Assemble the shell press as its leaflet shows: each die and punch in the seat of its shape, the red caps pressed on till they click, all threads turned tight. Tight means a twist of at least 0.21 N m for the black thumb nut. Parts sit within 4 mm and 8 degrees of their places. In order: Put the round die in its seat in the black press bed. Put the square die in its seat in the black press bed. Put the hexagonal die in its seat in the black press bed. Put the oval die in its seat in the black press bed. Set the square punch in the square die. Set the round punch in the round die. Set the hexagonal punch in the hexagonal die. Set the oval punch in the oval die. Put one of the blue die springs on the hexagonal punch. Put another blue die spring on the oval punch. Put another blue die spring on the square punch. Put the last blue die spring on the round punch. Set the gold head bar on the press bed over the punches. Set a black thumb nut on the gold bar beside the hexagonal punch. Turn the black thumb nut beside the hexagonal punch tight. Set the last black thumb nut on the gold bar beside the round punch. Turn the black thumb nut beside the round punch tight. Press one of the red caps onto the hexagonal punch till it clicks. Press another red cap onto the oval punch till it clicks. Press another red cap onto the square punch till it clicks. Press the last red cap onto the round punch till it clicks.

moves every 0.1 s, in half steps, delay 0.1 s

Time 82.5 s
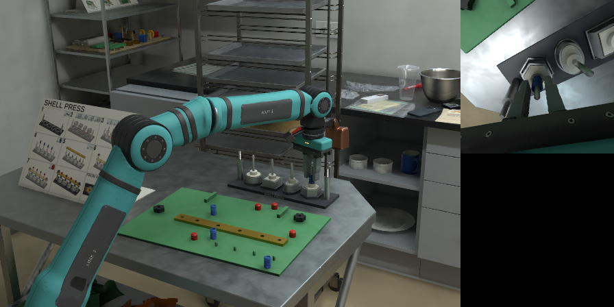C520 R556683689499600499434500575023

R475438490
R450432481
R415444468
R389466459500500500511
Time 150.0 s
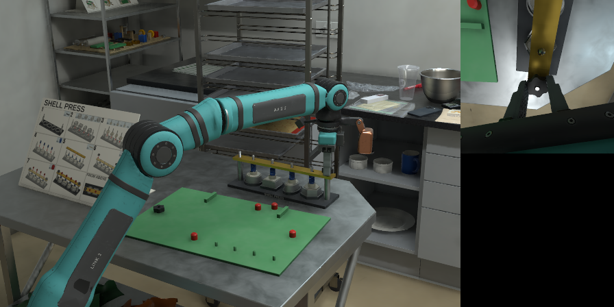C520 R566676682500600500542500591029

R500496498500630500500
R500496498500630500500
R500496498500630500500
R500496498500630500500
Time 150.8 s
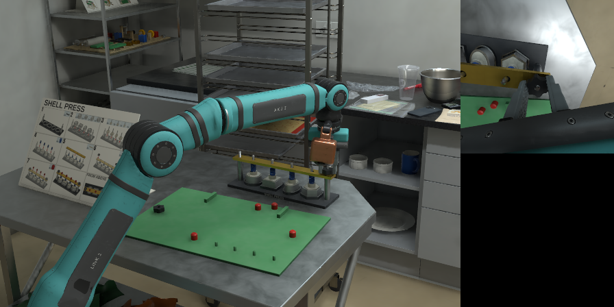C520 R566676682500600500591500460029

R498496498500588500500
hold
hold
hold
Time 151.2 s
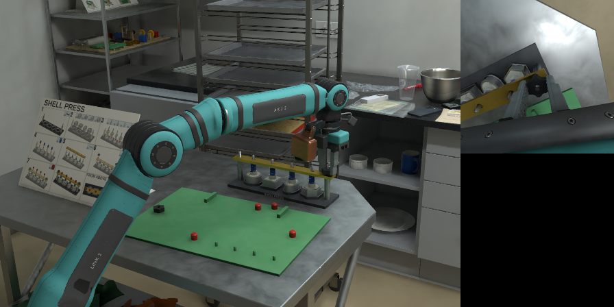C520 R567676682500600500570500428029

hold
R498496498500500500512
hold
hold
hold
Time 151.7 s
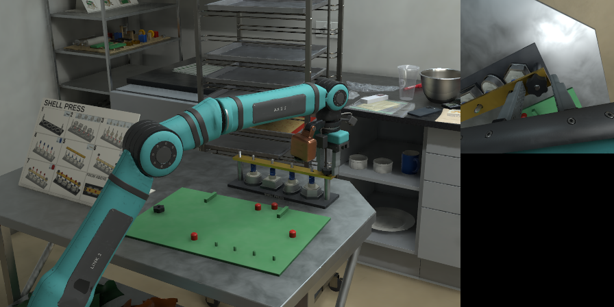C520 R566676682500600500569500428041

R498498500500494500500
R498498498500456500500
R498498498500416500500
R498498498500384500500
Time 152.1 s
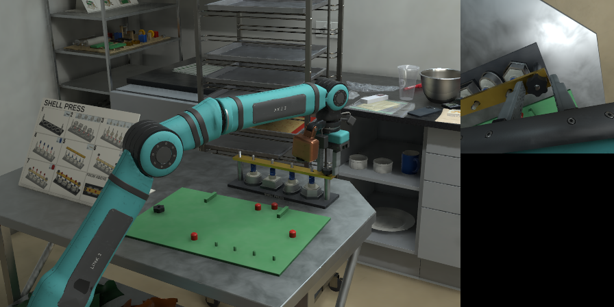C520 R566676682500600500579500438041

R498498500500374500500
R498498500500370498500
R498498500500370498500
R498496500500370498500
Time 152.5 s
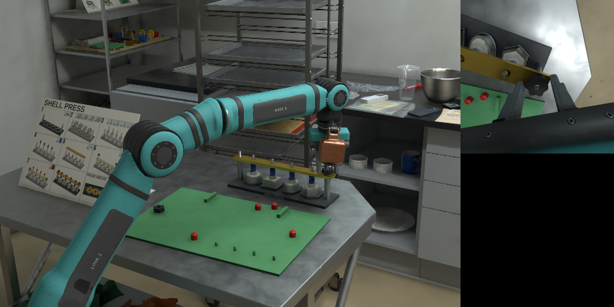C520 R567676682500600500600500508041

R498496500500370500500
R498496500500370500500
R498498498500370500500
R498498498500372498500
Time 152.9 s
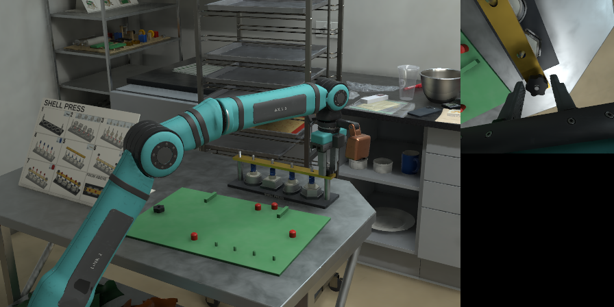C520 R567676682499600500565500576041

R498498498500372498500
R498496500500370498500
R498496500500370500500
R498496500500370500500
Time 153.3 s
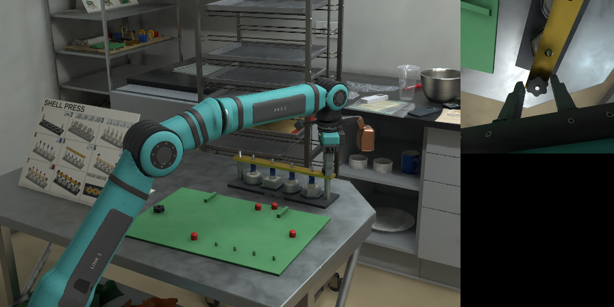C520 R566676682500600500492500600041

R498498498500370500500
R498498498502370500500
R498498498502370500500
R498496498500372500500
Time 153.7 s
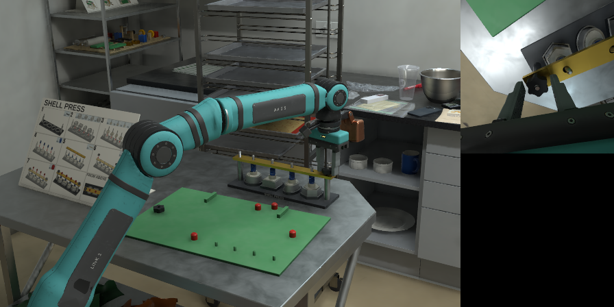C520 R566676682500600500418500558041

R498496500500372500500
R498496500500370500500
R498498500500370500500
R498498498500370500500
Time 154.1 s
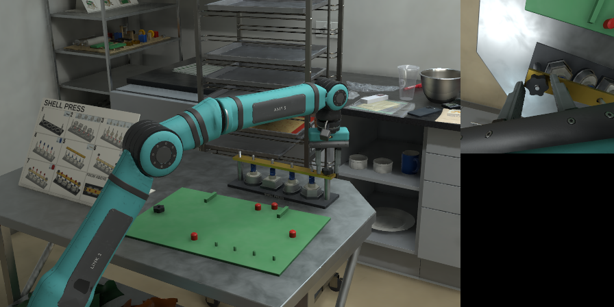C520 R566676682500600500400500493041

R498498498500370500500
R500496498500370500500
R500496500500370500500
R498496500500372500500
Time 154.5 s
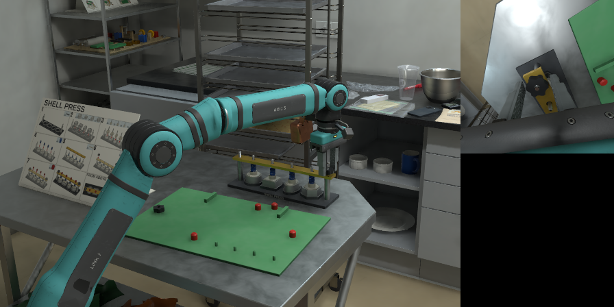C520 R567676682500600500434500425041

R498498500500372500500
R498498498498370500500
R498498498498378500500
R498498500498414500500
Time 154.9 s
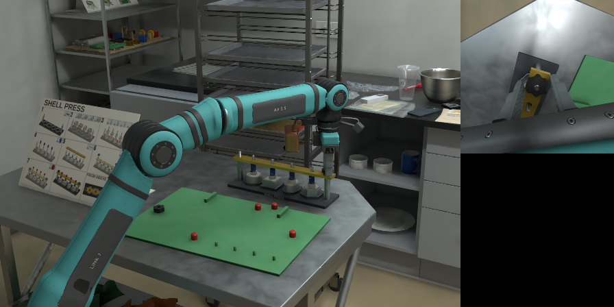C520 R567676682500600500515500401041

R498498500500456500500
hold
R498496500500498500460
hold
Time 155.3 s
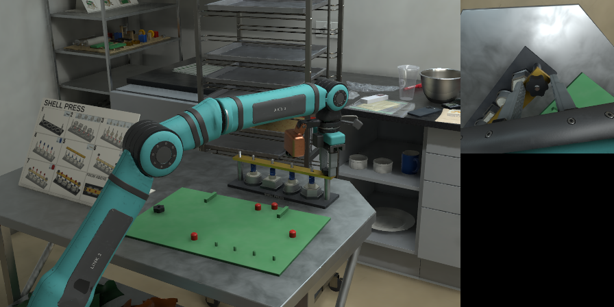C520 R567676682500600500534500406041

hold
hold
R498498498500508500500
R498498498500544500500
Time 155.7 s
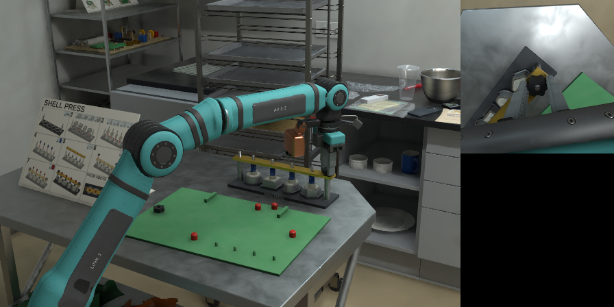C520 R566676682500600500534500406029

R498498498500588500500
R498498498500620500500
R498498498500632500500
R498498498500634500500
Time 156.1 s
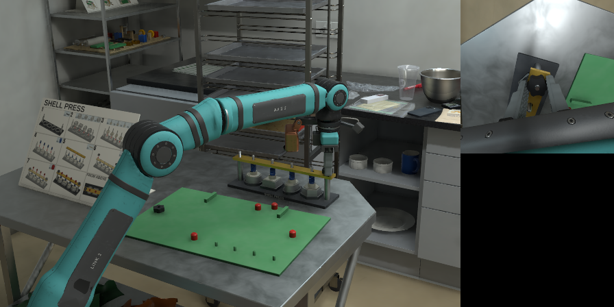C520 R566676682500600500483500401029

R498498498500634500500
R498498498500636500500
R498498500500636500500
R498498500500636500500
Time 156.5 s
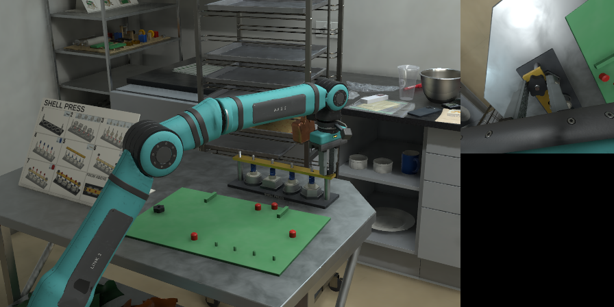C520 R566676682500600500411500454029

R498498500500634500500
R498498500500634500500
R498498500500634500500
R500498500500636500500
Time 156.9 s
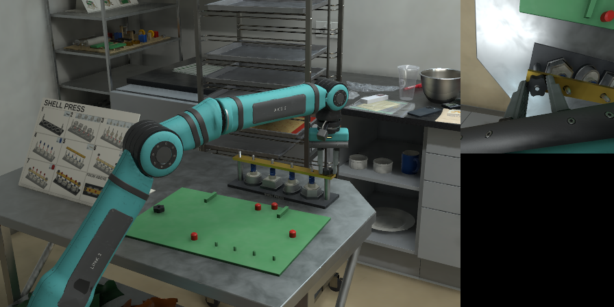C520 R566676682500600500403500522029

R500498500500636500500
R500498500500636500500
R500498500500634500500
R500498500500634500500
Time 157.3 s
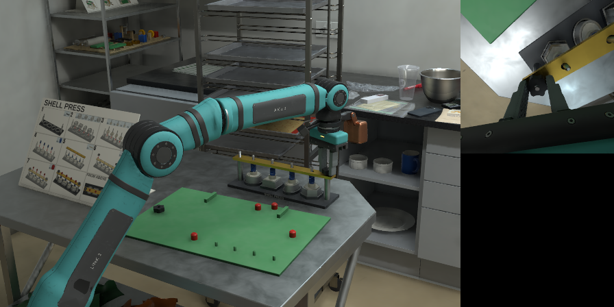C520 R566676682500600500450500586029

R500498500500634500500
R500498498500636500500
R500498498500636500500
R500498498500636500500
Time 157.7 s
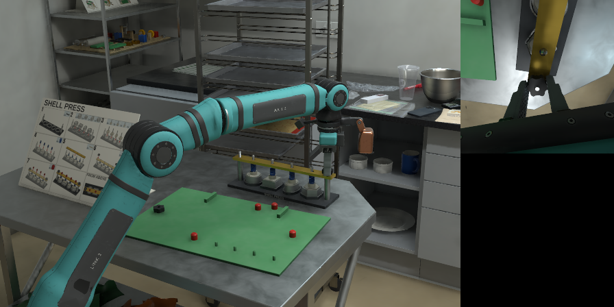C520 R566676682500600500528500596029

R500498498500636500500
R500498498500636500500
R500498498500634500500
R500498498500634500500
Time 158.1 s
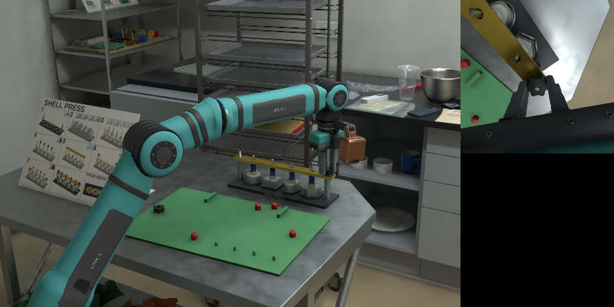C520 R566676682500600500589500545029

R500498498500634500500
R500498498500636500500
R500498498500630500500
R500496500500592500500
